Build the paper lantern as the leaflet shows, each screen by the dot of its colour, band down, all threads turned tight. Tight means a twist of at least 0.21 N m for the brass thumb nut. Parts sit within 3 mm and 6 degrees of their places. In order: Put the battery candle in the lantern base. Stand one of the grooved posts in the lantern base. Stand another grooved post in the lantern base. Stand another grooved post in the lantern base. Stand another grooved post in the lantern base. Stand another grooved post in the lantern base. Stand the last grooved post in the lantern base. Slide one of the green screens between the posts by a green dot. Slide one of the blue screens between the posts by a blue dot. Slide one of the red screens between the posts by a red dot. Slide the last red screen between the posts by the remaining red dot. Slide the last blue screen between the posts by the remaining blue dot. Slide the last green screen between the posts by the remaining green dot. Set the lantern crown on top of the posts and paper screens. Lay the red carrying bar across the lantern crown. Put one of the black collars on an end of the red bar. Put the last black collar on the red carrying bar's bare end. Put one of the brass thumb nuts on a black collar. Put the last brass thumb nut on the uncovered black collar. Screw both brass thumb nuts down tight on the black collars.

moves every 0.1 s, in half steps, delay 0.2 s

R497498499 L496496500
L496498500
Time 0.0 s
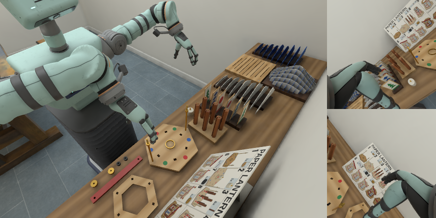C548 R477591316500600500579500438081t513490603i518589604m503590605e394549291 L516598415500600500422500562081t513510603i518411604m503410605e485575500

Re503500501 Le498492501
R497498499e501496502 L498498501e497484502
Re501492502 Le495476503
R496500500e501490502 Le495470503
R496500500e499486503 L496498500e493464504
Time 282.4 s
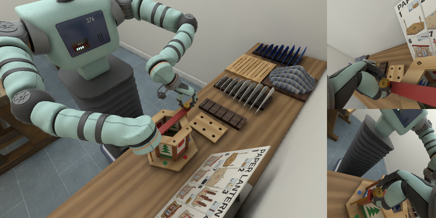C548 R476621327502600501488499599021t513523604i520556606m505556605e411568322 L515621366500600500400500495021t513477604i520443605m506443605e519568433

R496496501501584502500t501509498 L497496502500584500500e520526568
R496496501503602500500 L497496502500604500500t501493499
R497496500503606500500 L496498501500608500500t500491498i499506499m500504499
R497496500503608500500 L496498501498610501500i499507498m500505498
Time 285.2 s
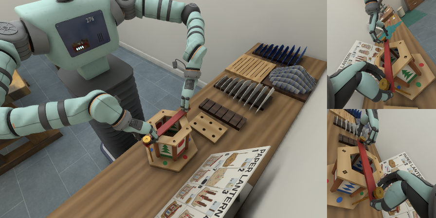C548 R475621327500600501600500503035t513516604i520563605m505563605e381564309 L514621366501600502506498600035t513484605i520437605m505437605e527565460

R501496502500394497500 L500496500499392498500
R498496504499392498500 L500496500500390497500
R498496504499392498500t500501500 L498498501500390497500t500499500m500501500
R500496503499392498500t500506500i500495500m500495500 L498498501500390497500t500494500i500505500m500506500
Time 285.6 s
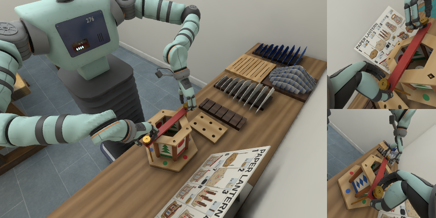C548 R475621327501600501569499573035t513516604i520563605m505563605e391569313 L514621366499600501433499574035t513484605i520437605m505437606e525569451

R500496503497392500500 L498496501500390497500e471482404
R498496504497420500500t500505500i500495500 L498494501502418496500t499494500i500505500m500506500
R498496504497464500500t500504500i500495500m500495500 L498494501503464498500t499495500i500505500m500506500
Rt500504500i500495500 Lt500495500i500505500m500501500
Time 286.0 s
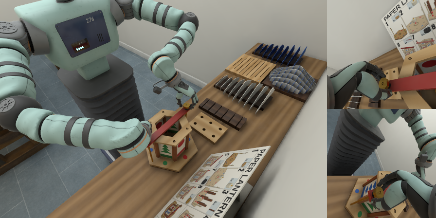C548 R476621327502600502497498600026t513521604i520559605m505559605e410568322 L514621366500600499400500503026t513480605i520441605m505441606e520566434

Rt500499500i499500500m500495500 L495496504500498500500t500500499i500505500
R496496501498500501500t500503499i499499499m500499499 Lt500497499i500502499m500505498
Rt501508498i499497499m500498499 Lt500493498i499504499m500508498
Rt501509497 Lt501489497i499505498m499509497
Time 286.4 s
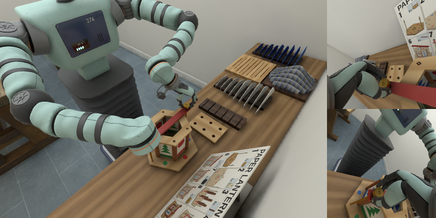C548 R476621327502600501489499599023t513521605i520557605m505556606e411568322 L514621366501600500400501494022t513478605i521444606m506442606e520566432

Rt500507499m500497499 Lt501488497i499506498
R497496502500502500500i500496499m500496498 L497496502500504500500
R497496502500530500500 L497498502501530502500m500508497
R497496502500572500500t500507498 L497498502501570502500t500489497i499505499
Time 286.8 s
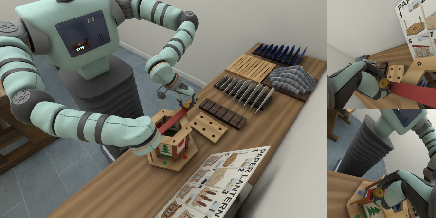C548 R476621327502600501489499599021t513523604i520557605m505557605e411568322 L515621366501600500400501495020t513477604i520445605m505444606e520566433

R497498502500598500500t501508498i499496499 L497496502500598500500
R497496500503606500500t501509497m500495498 L497496502500608500500
R497496500504608499500t501510497i499495499 L497498502500610500500
R498498501502608499500 L498498501498610501500e516484573
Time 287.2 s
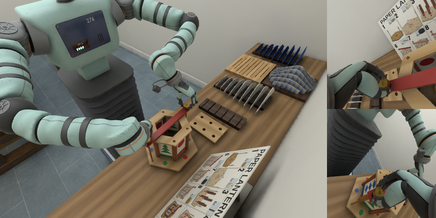C548 R476621327501600500533500594021t513523604i520556605m505557605e399570316 L514621366500600501408499539020t514476604i520445605m505444606e523570443

R498498501502608499500t501509498 L498498501498608501500
R497496500504604499500 L498498501498606501500
R497496500504602499500 L498498501500604503500
R498498501503602500500 L500496500500604503500
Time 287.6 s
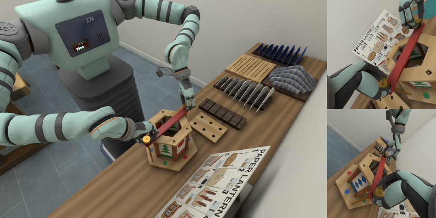C548 R475621327501600500595499532020t513524604i520556605m505557605e382564309 L514621366501600502474499597019t513476604i520445605m505444606e527566460

R498496501502604499500 L500496500498604501500
R498496501502608499500 L499496498498606501500
R499496498500608500500 L497496500498608501500
R499496498501608502500 L497496500498610501500
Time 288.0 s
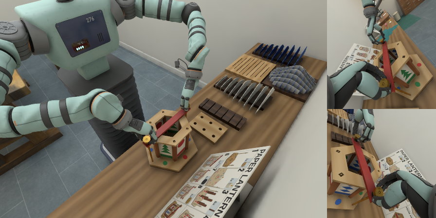C548 R475621327501600502590500456021t513524604i520556605m505557605e386566310 L515621366501600501550499587020t514477604i520445605m505444606e526568455

R497496500500588500500t500506499i499497500m500497500 L496496498500590500500t499494499i500502499m500504499
R497496500500544500500t500501500i500501500m500501500 L496496498502544499500t500499500i500501500m500501500
Rt500500499i500502500m500502500 Lt500501500i500499500m500499500
R496496501500500500500t501500500i500503500m500502500 Lt499501500i500498500m500498500
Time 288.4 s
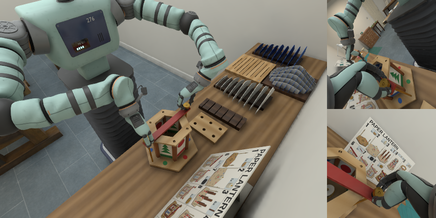C548 R476621327503600501542500409021t512522605i520556605m505557605e398567315 L515621366500600500594500535020t515478605i520445605m505445606e522570441

Rt501499500i500503500m500503500 L496496501502498499500t499501500i500497500m500497500
R497498500500496500500t500498500i500503500m500503500 L497498500500496500500t499502500i500497500m500496500
R499498498500478500500t500495500i500504500m500504500 L498498501500478500500t498505499i500494500m500494500
R498498501498442501500 L498498501500440500500t498505499
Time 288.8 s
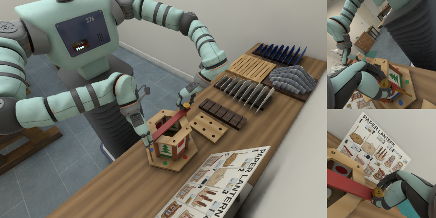C548 R476621327502600501542500409026t513521605i520559605m505559605e398567315 L514621366500600500594500534026t515481605i520443605m505442606e522570441

R497498502497410500500 L497498502500410497500t498503499
R497496502499396498500t500498500i500501500 L498496504499396498500t499501500
R496496501499392498500 L497496502499392498500
R496498501499394498500 L497498502500396500500
